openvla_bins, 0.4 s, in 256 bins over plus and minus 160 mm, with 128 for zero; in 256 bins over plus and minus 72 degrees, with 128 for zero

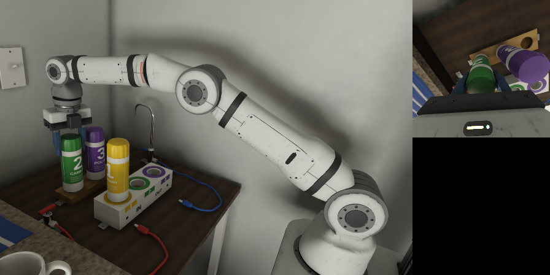R -389 31 808, -13 91 39, 67 -21 71, 56. Base. Camera 562, 13 -91 -40

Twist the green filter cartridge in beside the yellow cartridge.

142 98 112 131 107 119 106 128 128 128
